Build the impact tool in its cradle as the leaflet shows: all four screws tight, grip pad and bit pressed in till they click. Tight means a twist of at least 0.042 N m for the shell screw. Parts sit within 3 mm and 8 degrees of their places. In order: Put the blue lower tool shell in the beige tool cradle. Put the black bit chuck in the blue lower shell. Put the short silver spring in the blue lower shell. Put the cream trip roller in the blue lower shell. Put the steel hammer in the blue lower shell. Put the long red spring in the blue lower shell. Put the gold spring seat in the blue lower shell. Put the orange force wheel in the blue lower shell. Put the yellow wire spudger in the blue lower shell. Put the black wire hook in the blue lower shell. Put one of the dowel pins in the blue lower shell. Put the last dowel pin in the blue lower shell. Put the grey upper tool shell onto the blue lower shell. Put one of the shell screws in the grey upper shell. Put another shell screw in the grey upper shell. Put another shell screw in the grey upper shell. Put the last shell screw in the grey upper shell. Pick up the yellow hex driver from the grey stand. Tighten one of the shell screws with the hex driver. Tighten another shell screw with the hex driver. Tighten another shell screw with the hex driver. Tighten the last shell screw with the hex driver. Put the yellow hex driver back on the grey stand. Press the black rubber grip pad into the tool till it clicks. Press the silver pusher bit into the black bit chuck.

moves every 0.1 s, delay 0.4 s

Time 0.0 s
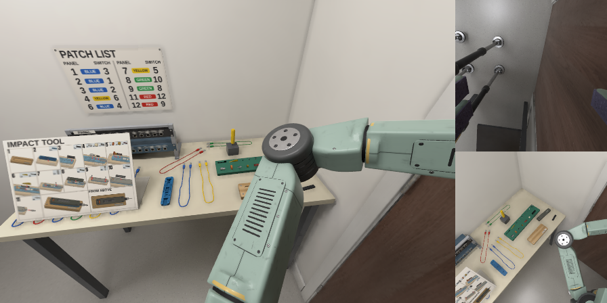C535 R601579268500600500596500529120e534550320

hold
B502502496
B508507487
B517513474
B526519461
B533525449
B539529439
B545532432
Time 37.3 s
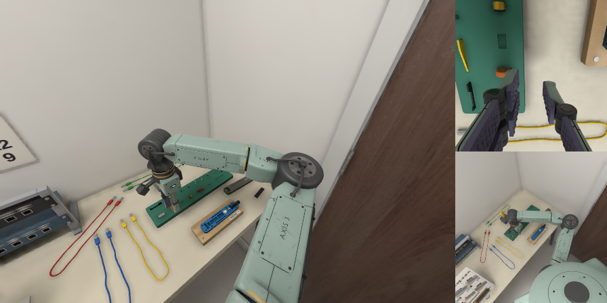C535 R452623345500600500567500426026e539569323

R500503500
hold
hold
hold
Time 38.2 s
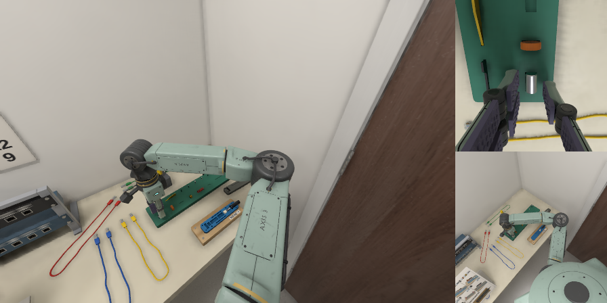C535 R440630345500600500568500427026e529572328

hold
hold
R500500500500500500474
hold
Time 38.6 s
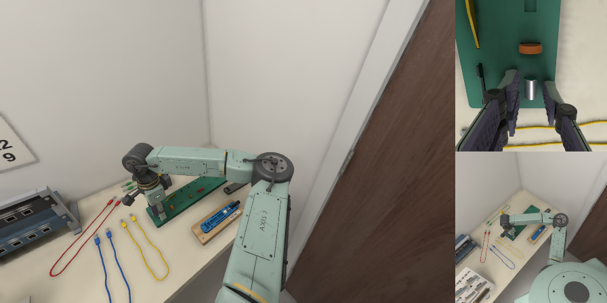C535 R441634345500600500568500427026e529574328

hold
hold
hold
hold
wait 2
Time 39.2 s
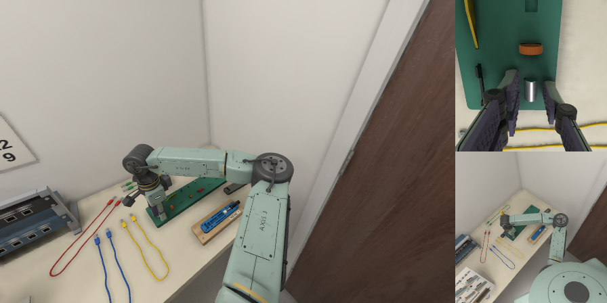C535 R441634345500600500569500427024e529574328

hold
hold
hold
hold
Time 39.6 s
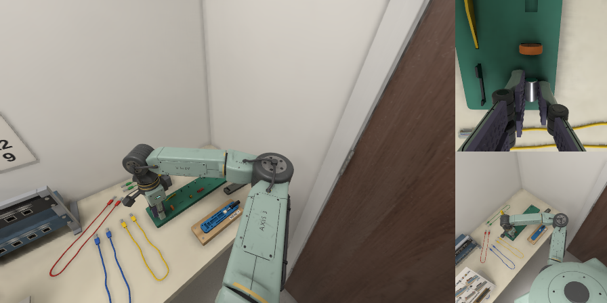C535 R441634345500600500569500427013e529574328

R500488500
R502476500
R515469500
R529472500500501500500
R542482499e538497481
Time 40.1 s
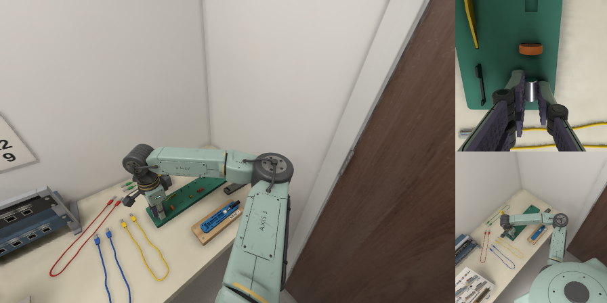C535 R441634345500600500569500427013e529574328

R548493499500501500500
R551498499
R551497499499501499500
R552498499499502499500
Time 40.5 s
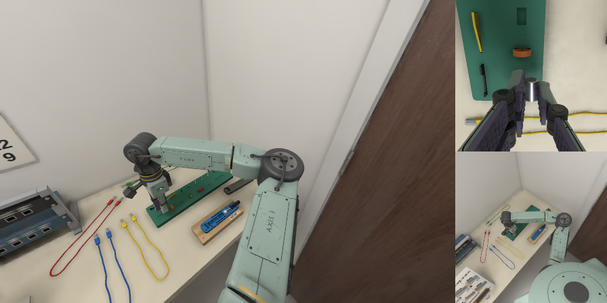C535 R447623345500600500568500427013e535569325

R552498499
R551498499500501500500
R548501499
R537510499500501499500
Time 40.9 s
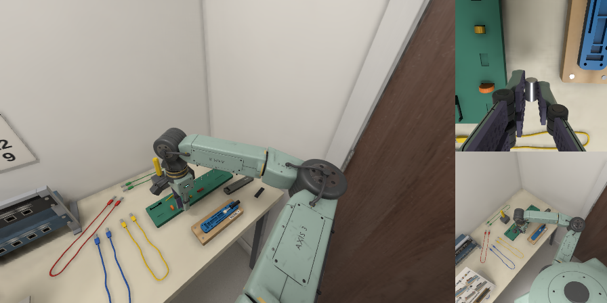C535 R467621344499600500567501426013e552570314

R526519500
R512522500
R504520500
R500512500
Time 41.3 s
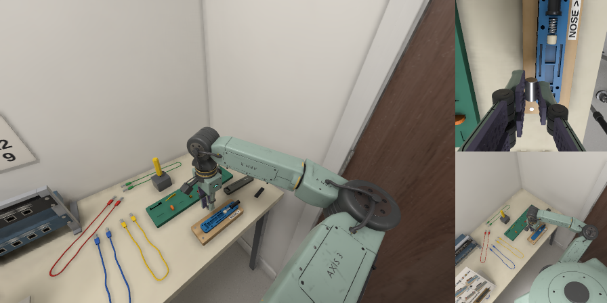C535 R489620344499600500566501425013e567573299

R500504500
hold
hold
hold
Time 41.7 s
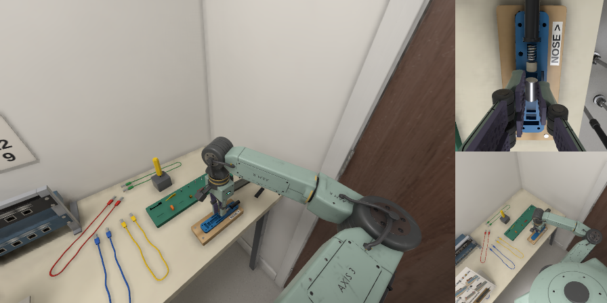C535 R496629343500600500566500425013e571577294

R500502500
R500504499
R500505499
R500504500
R500503500
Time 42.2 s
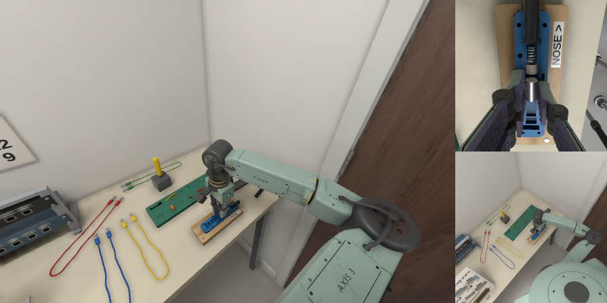C535 R496630343500600500566500425013e571578294

hold
hold
hold
R500500500500500500514
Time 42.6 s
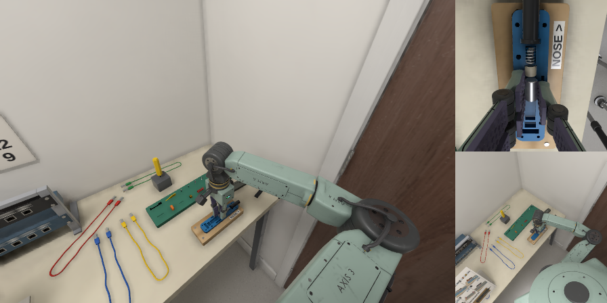C535 R496632343500600500566500425013e571578294

R500500500500500500508
hold
hold
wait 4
R500494500
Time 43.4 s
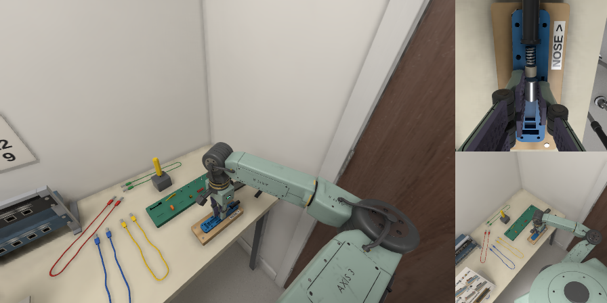C535 R496632343500600500566500425014e571579294

R500482500
R495474508500500500503
R485476520
R475484531500499500500
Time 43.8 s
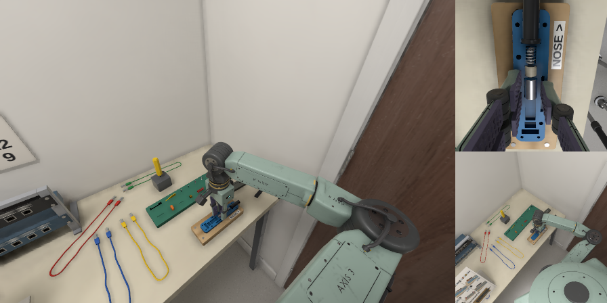C535 R496632343500600500566500425021e571579294

R470495538
R469502540500499500500
R468504542500498500500
R470507539
